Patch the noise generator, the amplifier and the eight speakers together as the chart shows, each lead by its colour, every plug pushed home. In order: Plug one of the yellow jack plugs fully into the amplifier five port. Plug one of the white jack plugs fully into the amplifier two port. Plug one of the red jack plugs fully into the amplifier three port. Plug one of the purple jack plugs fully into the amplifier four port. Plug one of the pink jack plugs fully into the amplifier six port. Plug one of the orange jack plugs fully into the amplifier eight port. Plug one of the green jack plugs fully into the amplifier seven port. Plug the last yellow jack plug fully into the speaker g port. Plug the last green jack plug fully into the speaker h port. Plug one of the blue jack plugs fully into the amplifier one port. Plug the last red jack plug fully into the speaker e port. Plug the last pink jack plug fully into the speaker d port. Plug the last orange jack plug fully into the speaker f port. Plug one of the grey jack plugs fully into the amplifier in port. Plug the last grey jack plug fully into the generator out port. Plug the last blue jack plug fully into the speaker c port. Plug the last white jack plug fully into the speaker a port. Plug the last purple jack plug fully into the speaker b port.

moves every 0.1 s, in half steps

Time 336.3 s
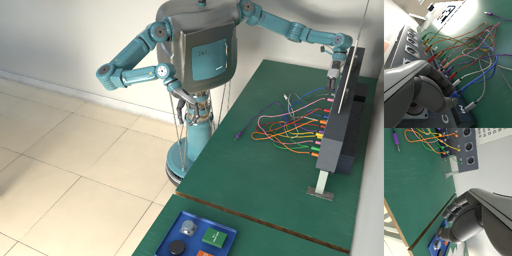C538 R485722542485585449596501473024t515527624i521567625m504566625e402696593 L657737619509599506541491591008t513467624i521445625m505444625e628699696

L499502491533500485500
L498500493530498483500
L500500496519500490500
L501500498508500496500
hold
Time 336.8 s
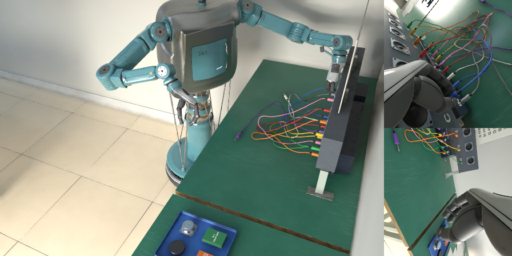C538 R485722542485585449596501473024t515527624i521567625m504566625e402696593 L657737618517596523539472588008t513467624i521445625m505444625e628696688

hold
Lt502483494i499511495m500505498
L500500500t501494499i500504499m500502500
Lt500501500i500499500m500499500
L499500502498500499500t500501500i500499500m500499500
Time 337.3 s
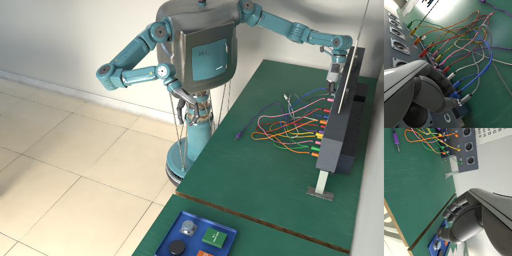C538 R485722542485585449596501473024t515527624i521567625m504566625e402696593 L657737618517596523539472588010t513468625i521444626m505443626e628696688

L494502504491502495500t500502500i500498500m500498500
L488502508485506488500t500502500i500498500m500498500
L484502513478508483500t500504500i500496500m500496500
L482504515473508481500t500503500
L482504515469508480500t501500500i500496500m500497500
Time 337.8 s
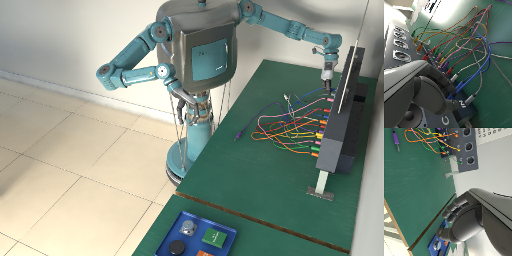C538 R485722542485585449596501473024t515527624i521567625m504566625e402696593 L654738620529595508540480589018t513472625i521440626m505439625e628698701

L482504515470508478500i500497500m500498500
L479504516470506478500t502498500
L479504516469506480500
L482504513473504481500
L486504508480502486500
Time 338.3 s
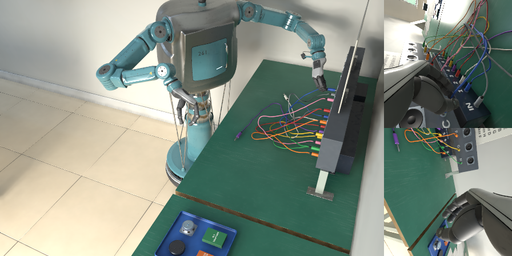C538 R485722542485585449596501473024t515527624i521567625m504566625e402696593 L650738623547586479543498590019t515470625i521437626m505437625e626694722

L492502504488502493500
hold
hold
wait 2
Lt500494500i500506500m500505500
hold
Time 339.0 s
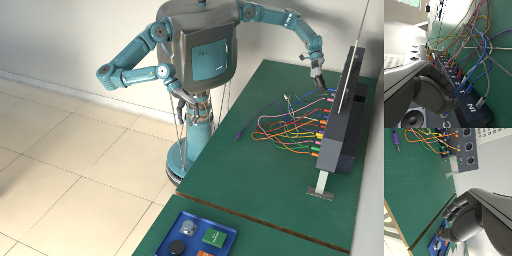C538 R485722542485585449596501473024t515527624i521567625m504566625e402696593 L649738623549584476544500590017t515469625i521438626m505438626e626692725

Lt500494500i500506500m500505500
Lt500495500i500507500m500506500
Lt500495500i500506500m500505500
Lt500495500i500507500m500506500
L505500498t500494499i500508498m500506499
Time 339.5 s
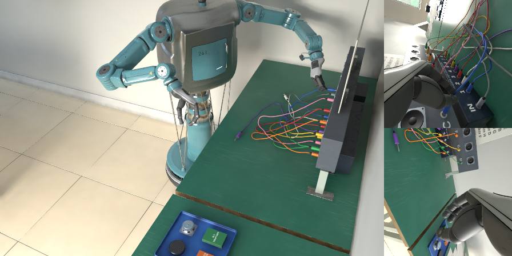C538 R485722542485585449596501473024t515527624i521567625m504566625e402696593 L649738623549584476544500590001t515462625i521446626m505446626e626692725

L515500493t500492499m500504499
L525500490t500493499i500505499m500501499
L530500488t500489496i499508497m500502498
L535500485t500489496m500502499
L540500483
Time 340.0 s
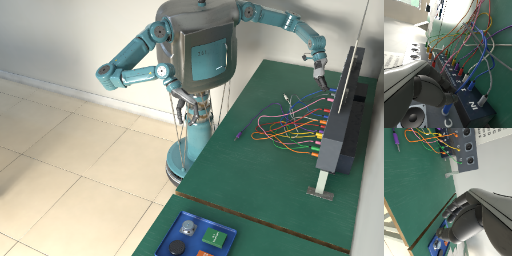C538 R485722542485585449596501473024t515527624i521567625m504566625e402696593 L653738621548585476544500590000t517461625i522447626m504449625e626695722

L530500488
hold
L528500493
hold
hold
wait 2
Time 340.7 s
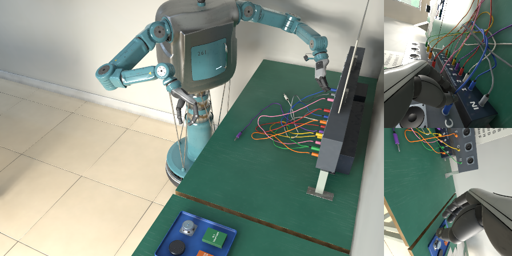C538 R484722543485585449596500473024t515527624i521567625m504566625e402696593 L653739620547585476544501590000t517461625i522447626m505451623e626696721

Le492526488
Lt499490497e488536487
L517500496499498497500t499494498i499506498m499497502
L503500499500500500500t499503499i499496500m499490502
L500500500t498510499i499488499m500487501
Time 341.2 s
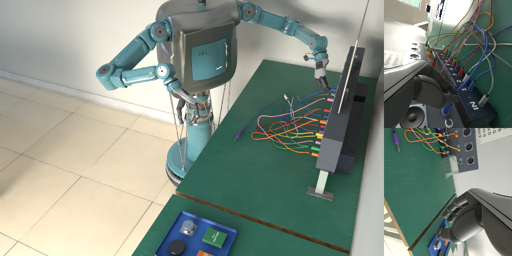C538 R485722542485585449596501473024t515527624i521567625m504566625e402696593 L653738620547585476544501590002t517462625i522445626m504446624e624700720

Lt498512499i499484500m500487501
L500500500t497512500i500489499m500490501
Lt499506500i500496500
Lt500501500
L500500500i500501500m500499500
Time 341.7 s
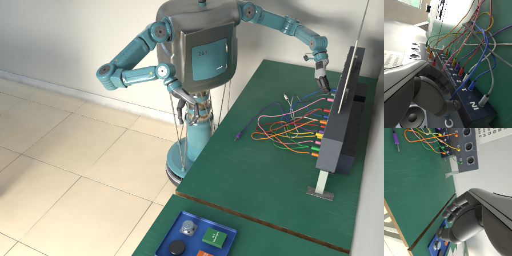C538 R485722542485585449596501473024t515527624i521567625m504566625e402696593 L653739620547585476544501590026t515474624i521433626m504434626e624700721

L495486502
L487468506
L474452512
L463446520e503466527
L451448541502494505500e496464545
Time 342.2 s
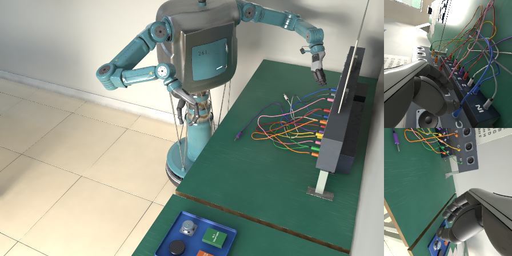C538 R485722542485585449596501473024t515527624i521567625m504566625e402696593 L648730623547585476544501590025t515473624i521434626m504434625e625694724

L446454565505486515500e482484553
L464476587507476526500e464522557
L495498605509464538500e448552555
L513516614509458544500
L517522615506454543500
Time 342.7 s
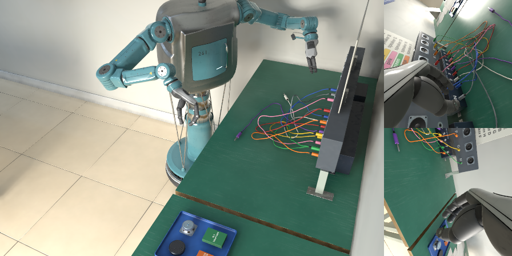C538 R485722542485585449596501473024t515527624i521567625m504566625e402696593 L641726649525596492517504598025t515473624i521434626m504434625e615700738

L511530602501450537500
L505536585500446530500
L500544564499442521500
L496548545500440513500
L491550531500438506500
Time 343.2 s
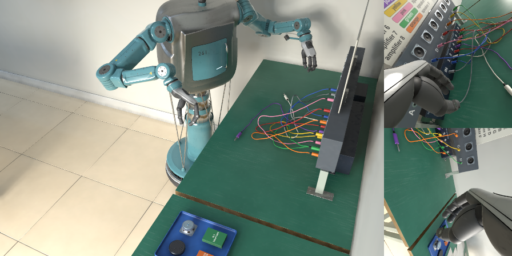C538 R485722542485585449596501473024t515527624i521567625m504566625e402696593 L641736667507600498466505594025t515473624i521434626m504434625e596713747

L488550521500438500500
L487552519500438500500
L487550519500438500500
L486550516500440500500
L483548511501440498500
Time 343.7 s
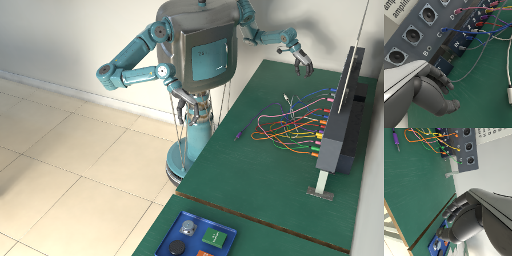C538 R485722542485585449596501473024t515527624i521567625m504566625e402696593 L637750672507600501421505562025t515473624i521434626m504433625e580724746

L479542505503444499500
L475534497502450501500
L470530489500454500500
L466526483500456500500
L462522477500458500500
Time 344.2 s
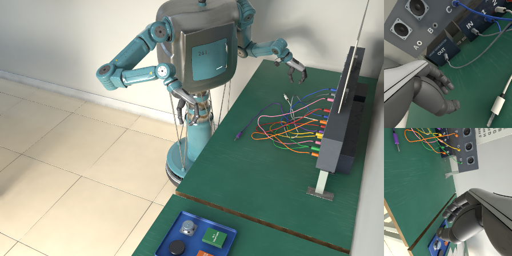C538 R485722542485585449596501473024t515527624i521567625m504566625e402696593 L629758670505600504402504522025t515473624i521434626m504433625e567736733

L458522474502458501500e478524449
L455522471503458499500e501514462
L457520473501460498500e503512463
L463518478500464500500e489516455
L471514481500470500500e481514454
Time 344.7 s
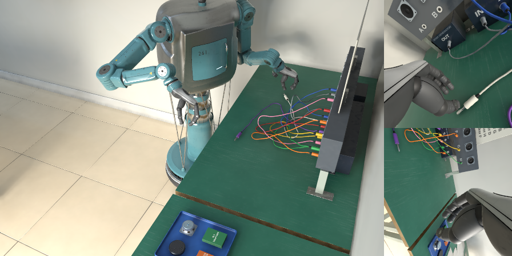C538 R485722542485585449596501473024t515527624i521567625m504566625e402696593 L619763663504600506401505486025t515473624i521434626m504434625e563741721

L481508487500482500500
hold
hold
hold
L501522492500504500500
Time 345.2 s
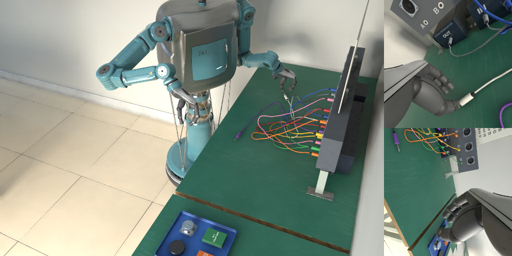C538 R485722542485585449596501473024t515527624i521567625m504566625e402696593 L617764662504600506402505482025t515473624i521434626m504433625e562742717

L500540483500508500500
L500544483500508500500e511498510
L500536489500506500500e525494518
L501530496e518494515
L499524497e504498508
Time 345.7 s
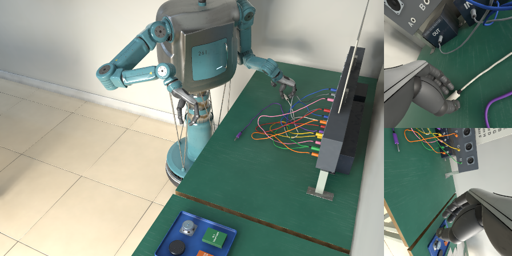C538 R485722542485585449596501473024t515527624i521567625m504566625e402695593 L617774659504600507401505486025t515473624i521434626m504433625e564741720

L498514499
hold
hold
Lt500499501i500504500m500503500
Lt500497501i500506500m500505500
Lt500496500i500506500m500505500
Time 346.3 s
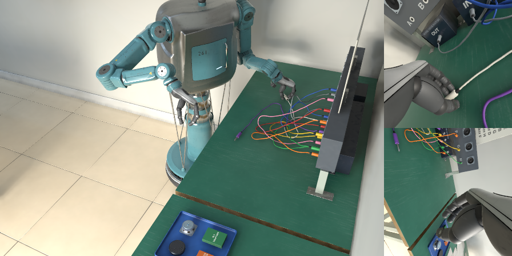C538 R485722542485585449596501473024t515527624i521567625m504566625e402696593 L617775659504600506401505486020t515472625i521438626m504437626e564741720

Lt500494500i500506500m500505500
Lt500493500i500506500m500505500
Li500506500m500505500
Lt500493499i500501499m500506499
Lt501495499i500503499m500501500
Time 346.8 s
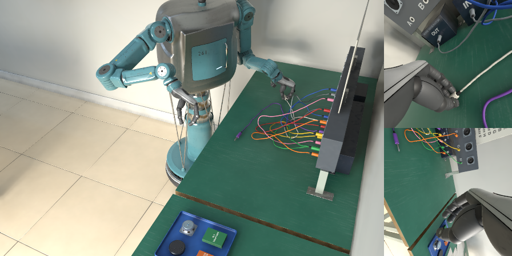C538 R485722542485585449596501473024t515527624i521567625m504566625e402696593 L617774659504600506401505486011t515469626i521443626m504443626e564741720

Lt501486496i499508497m500502498
Lt502478492i499514495m500505497
L501504503t503473489i499517493m500508496
L501486503t503474490
L502466501
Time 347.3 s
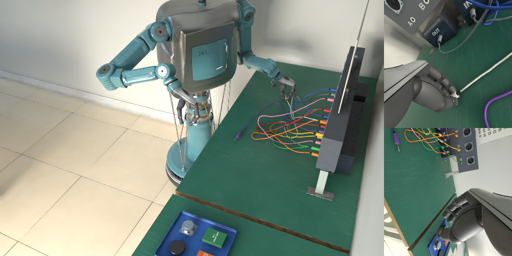C538 R485722542485585449596501473024t515527624i521567625m504566625e402696593 L617773659504600506401505486008t514466625i523445626m504443625e564741720

L503442499t503476490
L500432500
L499454502
L500482500
hold
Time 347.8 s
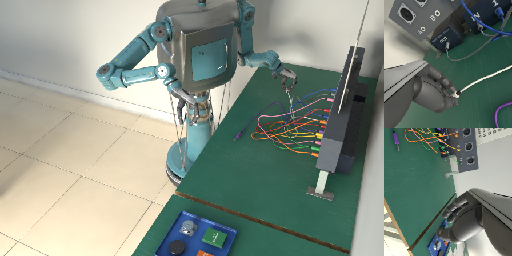C538 R485722542485585449596501473024t515527624i521567625m504566625e402696593 L617762659504600506401505486008t514466624i523445626m504443625e567742717

hold
hold
L507496498501510503500
L515492495500522504500
L524486494500536506500e539486527
L531482492499546508500e549480535
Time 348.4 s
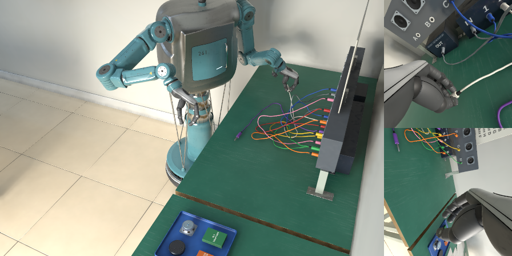C538 R485722542485585449596501473024t515527624i521567625m504566625e402696593 L620761658502600506400502501008t514466624i523445626m504443625e571740719

L535476492499554508500e556474540
L539474493500558506500
L539474498502560505500
L540474500502560505500
L540472502500562504500t504476491i497516493m501508496
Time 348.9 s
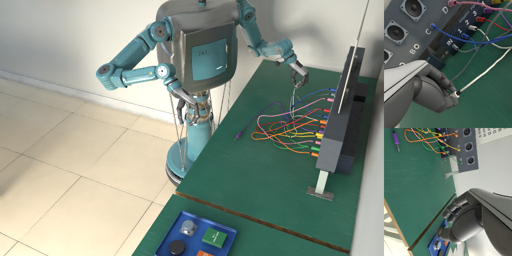C538 R485722542485585449596501473024t515527624i521567625m504566625e402696593 L630754657500600508414496551008t514466624i523445626m504443625e586732730

L541472505499562502500
L540472508500560500500
L540470513500560500500
L541470515498562499500
L542470518496562499500
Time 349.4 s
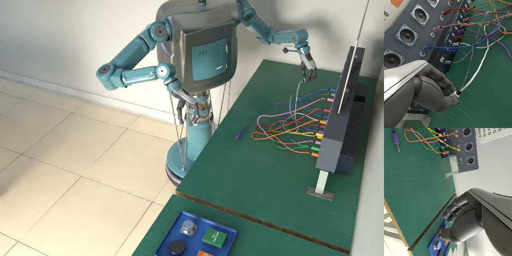C538 R485722542485585449596501473024t515527624i521567625m504566625e402695593 L641746659504600507454496589008t515466624i522445626m504443625e599719739

L541468522494560498500e532462512
L542468524494560500500e533466504
L545468523494562500500e538466495
L545468523494562500500
L545470523494560500500
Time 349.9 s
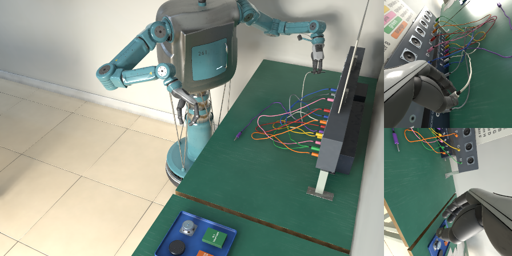C538 R485722542485585449596501473024t515527624i521567625m504566625e402696593 L653738665506600499507501600008t515466624i522445626m504443625e608709740

L546472519496556500500
L555486506496548499500
L564502494498536499500
L561514486500520500500
L548516486
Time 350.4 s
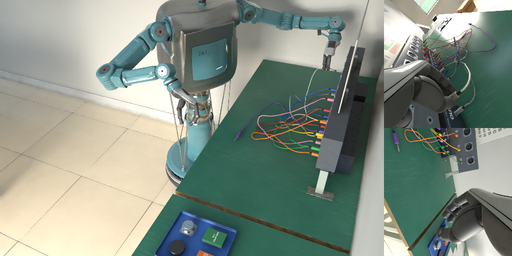C538 R485722542485585449596501473024t515527624i521567625m504566625e402696593 L667736666504600493543504590008t515466624i522445626m504443625e622697730

L527512491
hold
hold
L500500500
hold
hold
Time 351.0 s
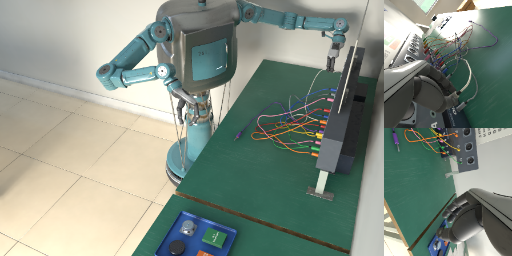C538 R485722542485585449596501473024t515527624i521567625m504566625e402696593 L670737664504600493543504590008t515466624i522445626m504443625e624695726

L501500498500498500500t504475491i497517493
L504500495500494500500
L505498493499490502500
L507498494499490502500
L509498493500494500500m500505498
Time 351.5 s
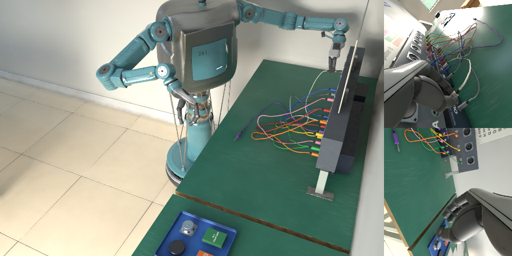C538 R485722542485585449596501473024t515527624i521567625m504566625e402696593 L671737663504600493538505592007t516465625i517443626m504445624e624696726

L511500493
L513498494
L513500494t501477491i503519492
hold
hold
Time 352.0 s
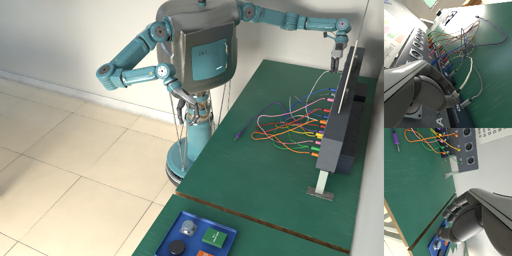C538 R485722542485585449596501473024t515527624i521567625m504566625e402696593 L674737662504600494537504593006t518466625i522443626m504446624e625695723

Lt498476490i497520491m501502499
hold
hold
hold
L492500504t503484493i502512495m500504499
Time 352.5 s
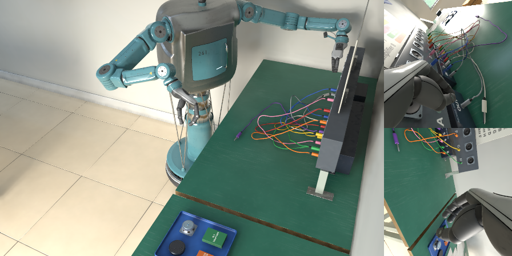C538 R485722542485585449596501473024t515527624i521567625m504566625e402696593 L674737662504600494537504593000t515458622i517449624m505447623e625695723

L485500507t501504502i504498501m499498502
L482500508t500502502i504501501m499501502
L482500508t500500502m500501502
hold
L495500502t500498500m500501500
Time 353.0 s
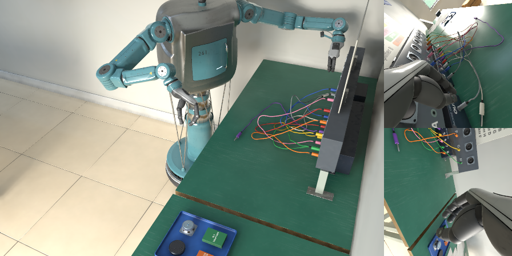C538 R485722542485585449596501473024t515527624i521567625m504566625e402696593 L670737664504600494537504593000t515460625i521448626m504449625e623696728

Lt501489496i499509497m500504498
L500502500t502480492i498514494m500507497
Lt502482493m500506498
L500500500t501492497i500507497m500501499
R514498507503500499500 Lt501499499i502502499m500499500
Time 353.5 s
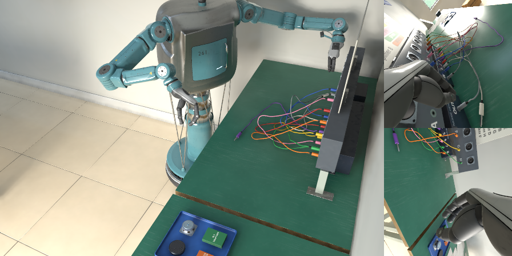C538 R485722542485585449596501473024t515527624i521567625m504566625e402696593 L670737664504600494537504593000t514457624i520449625m504452624e623696728

R533498521504500495500
R561496536508500490500
R584496550512500485500
R601492561515498482500
R608492566517498483500
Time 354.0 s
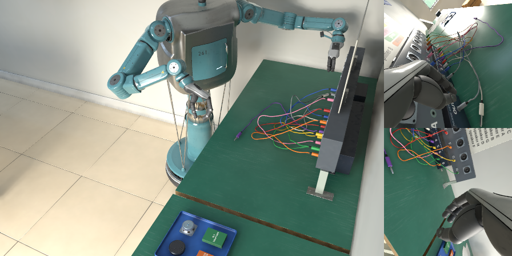C538 R502721553494590456596494473024t515527624i521567625m504566625e416706588 L670737664504600494537504593000t515459623i522449625m504451624e623696728

R612492567518498481500
R614494568516498480500
R612494567516496480500
R612492567515496482500
R612494567516496480500
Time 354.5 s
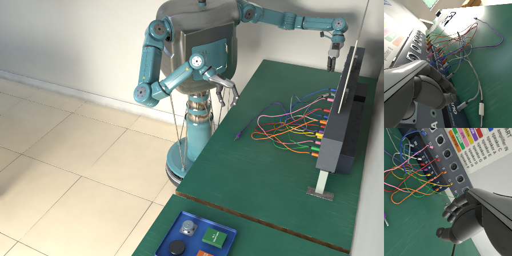C538 R532720571510595470595482474024t515527624i521567625m504566625e444717585 L670737664504600494537504593000t515459623i522449625m504451624e623696728

R611494569516494480500
R611494569516494480500
R612494567516494480500
R612494567516494480500e579500517
R612494567515492482500e574492515
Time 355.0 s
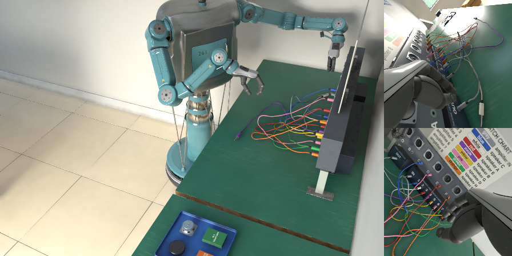C538 R563718589527595485592470475024t515527624i521567625m504566625e469721591 L670737664504600494537504593000t515459623i522449625m504451624e623696728

R610496566515492482500e575496528
R612496567516492480500
R612496567516492480500e570494537
R612494567516492480500e562470510
R609494564514492480500e557448491
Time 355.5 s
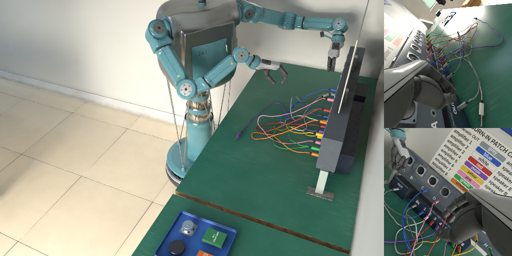C538 R593716608543590501588459476024t515527624i521567625m504566625e488718598 L670737664504600494537504593000t515459623i522449625m504451624e623696728

R602496559513490481500e556440487
R584498548512492485500e549446495
R562500534509494488500e538460501
R534498517e520478503
R513500505503498497500e506492500
